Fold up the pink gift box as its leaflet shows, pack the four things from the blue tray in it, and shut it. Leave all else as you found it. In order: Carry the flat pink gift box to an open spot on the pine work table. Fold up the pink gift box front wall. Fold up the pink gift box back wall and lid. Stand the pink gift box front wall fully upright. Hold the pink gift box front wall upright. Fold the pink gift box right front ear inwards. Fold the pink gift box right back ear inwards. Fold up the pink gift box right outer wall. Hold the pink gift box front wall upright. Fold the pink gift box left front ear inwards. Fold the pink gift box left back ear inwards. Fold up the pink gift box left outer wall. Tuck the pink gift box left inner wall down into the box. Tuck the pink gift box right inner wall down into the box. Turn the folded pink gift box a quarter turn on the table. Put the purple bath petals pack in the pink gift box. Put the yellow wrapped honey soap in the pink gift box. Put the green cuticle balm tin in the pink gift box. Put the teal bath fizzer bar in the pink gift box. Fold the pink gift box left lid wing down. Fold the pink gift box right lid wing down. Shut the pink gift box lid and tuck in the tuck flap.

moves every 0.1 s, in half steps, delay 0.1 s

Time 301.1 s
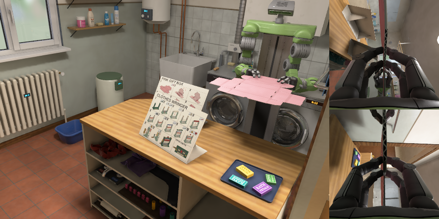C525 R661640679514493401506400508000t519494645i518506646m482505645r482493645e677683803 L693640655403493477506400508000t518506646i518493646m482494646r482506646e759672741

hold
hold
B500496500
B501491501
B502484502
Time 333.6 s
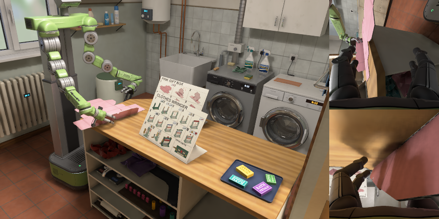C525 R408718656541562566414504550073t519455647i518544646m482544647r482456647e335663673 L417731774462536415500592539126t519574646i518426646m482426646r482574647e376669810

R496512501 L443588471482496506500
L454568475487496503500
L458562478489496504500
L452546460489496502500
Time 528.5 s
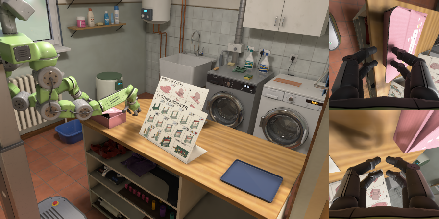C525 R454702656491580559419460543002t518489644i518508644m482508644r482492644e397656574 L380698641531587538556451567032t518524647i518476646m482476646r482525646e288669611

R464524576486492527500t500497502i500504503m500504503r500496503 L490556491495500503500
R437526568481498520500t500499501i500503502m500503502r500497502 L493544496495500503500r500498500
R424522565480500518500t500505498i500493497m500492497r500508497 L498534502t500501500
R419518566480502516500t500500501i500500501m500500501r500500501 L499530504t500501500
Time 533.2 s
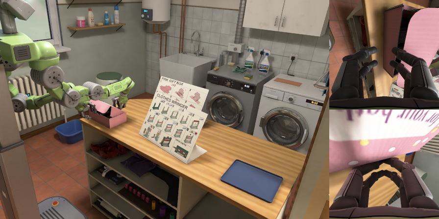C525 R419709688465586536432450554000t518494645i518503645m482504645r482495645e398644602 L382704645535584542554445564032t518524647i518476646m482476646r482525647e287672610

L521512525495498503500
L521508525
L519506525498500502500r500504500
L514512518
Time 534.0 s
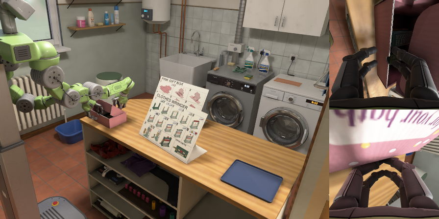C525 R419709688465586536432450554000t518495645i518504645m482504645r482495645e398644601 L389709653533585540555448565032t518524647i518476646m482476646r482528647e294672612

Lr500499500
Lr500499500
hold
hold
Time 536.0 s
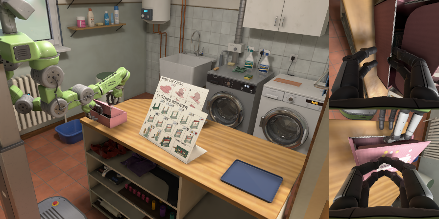C525 R413690658464590523433458561000t518494644i518505645m482505645r482494645e389643583 L389710653539580546551440561033t518525647i518476646m482476646r482522646e290674611

R487522485503500497500m500499499 L494498492520500484500r500505501
R489522487505500495500t501493501i500506502m500505501r500495501 L492490490515500487500
R490522490t501495502i500503502m500502501r500497501 L486478482508500492500r500505500
R490524490505498497500t501494502r500499501 L479470475
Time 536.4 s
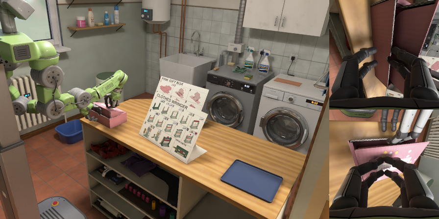C525 R412694656466591526432458559001t518492644i518509646m482509646r482491646e386647579 L387708651546570554546429554032t518524646i518476646m482476646r482523647e283676610

R492526490505498495500t500495503i500499501 L479472475498498502500
R492528490505500495500t500497502i500497500m500498500r500502500 L478478479495500503500t500502500i500498500m500498500r500502500
R492530490508500494500t500499502i500497500m500497500r500503500 L468478489495500505500r500499500
R494532492508500494500t500500501i500497499 L454478502495500505500t500503500i500497500m500497500r500501500
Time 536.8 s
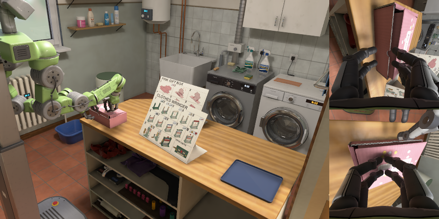C525 R410700654469591529430458557001t518490645i518508647m482507646r482492646e383652575 L382702647545572553547431555035t518525647i518475646m482475646r482527647e279674610

R495528495505500495500t500501501i500498500m500498500r500503500 L454474514492500506500t500503500i500497500m500497500
R495520497503500497500t500502501 L458474523490500510500i500497500m500497500r500502500
R496512499t500502501m500498500 L463474528487500511500t500504500i500496500m500496500r500503500
R498502500t500502501i500498500 L467472529487500511500t500503500
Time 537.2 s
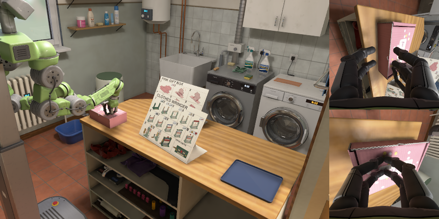C525 R410704654471591531429458556000t518494646i518507647m482507647r482493647e381655573 L374698651541577548550437559041t518528647i518472646m482472646r482528647e276672609

R501482496t500500499i500493497m500494498r500506498 L467472529487500511500t500505500i500495500m500495500r500505500
R504462491502502498500t500505497i500485493m500487494r500513494 L465472529487498511500t500502500i500497500m500497500r500503500
R513454480505502497500t500504498i500490495m500491496r500509496 L463472528487498511500t500505500i500495500m500495500r500506500
R518460467505500497500t500499500i500500498m500499498r500501498 L463472527487500511500t500502500i500497500m500497500r500503500
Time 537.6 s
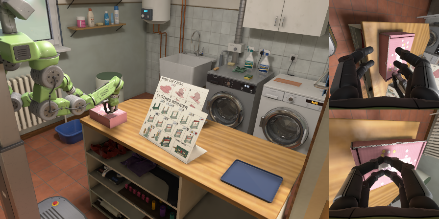C525 R411699653472590532429458556000t518493646i518505647m482506647r482494647e381654572 L367693657534585541554447565049t518533647i518468646m482467646r482532647e278669608

R523464460505500495500t500492501i500510500m500508500r500492500e500504482 L465472527489500512500t500506500i500494500m500494500r500506500
R525466461505500495500t500497501i500506500m500505500r500496500e500508482 L465472527489500512500t500502500i500497500m500497500r500502500e516492504
R525468463505500497500t500493501i500509501m500508501r500492501 L467472529487500511500t500506500i500494500m500494500r500506500
R525468463505498497500t500497500i500504500m500504500r500496500e505508487 L466472531487500513500t500502500i500497500m500497500r500503500
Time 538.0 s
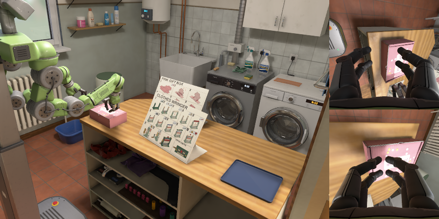C525 R416692645475590536428458555007t518488647i518511646m482511647r482489646e380654568 L360687662528590533558457569059t518538647i518463646m482463646r482537647e282666608

R523468462505498495500t500492500i500508500m500508500r500491500 L465474529487498513500t500506500i500494500m500494500r500506500
R523468462505500495500t500499500i500502500m500502500r500498500 L468474525490498510500
R523466462505500497500t500495500i500506500m500506500r500494500e503498488 L478482516492500506500
R523466460503500497500t500498500i500503500m500503500r500497500e504502491 Lr500502500
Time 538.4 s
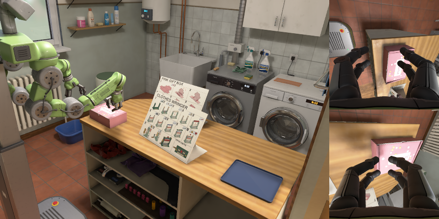C525 R422684636478589540426458552020t518482647i518518647m482517647r482482647e381654564 L353682668520595524561469573071t518544647i518457646m482457646r482543647e287660612

R523468460503500495500t500493500i500507500m500508500r500492500e504498491
R523468462505500495500t500498500i500502500m500502500r500498500e503494488
R523468464505500495500t500494500i500506500m500506500r500494500e505492489
R520472466505500497500t500495500i500505500m500505500r500495500e508494492
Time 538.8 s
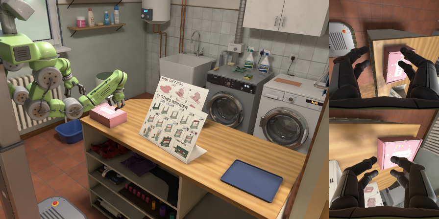C525 R427679630481588543425459551029t518477647i518523647m482523647r482477647e381654562 L353682668520595524561469573072t518544647i518456646m482456646r482544647e287659612

R514482476e505496495
R504492491e502498500
Re500498502
hold
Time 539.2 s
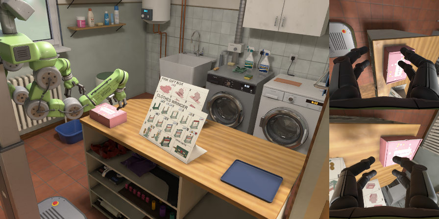C525 R429676626482588544424459551039t518472647i518527647m482527647r482472647e382653561 L353682668520595524561469573072t518544647i518456646m482456646r482544647e287659612

hold
hold
hold
hold
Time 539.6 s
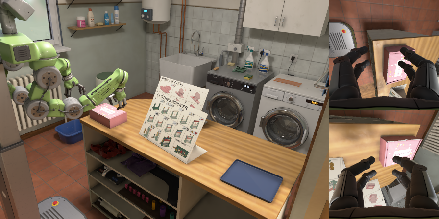C525 R429676626482588544424459551039t518472647i518527647m482528647r482472647e382653561 L353682668520595524561469573072t518544647i518456646m482456646r482544647e287659612

hold
hold
hold
hold
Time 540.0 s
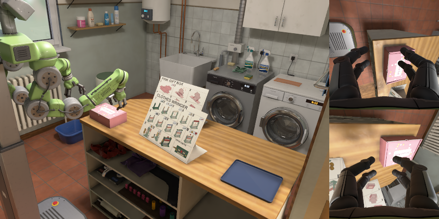C525 R429676626482588544424459551039t518472647i518527647m482528647r482472647e382653561 L353682668520595524561469573072t518544647i518456646m482456646r482544647e287659612

done
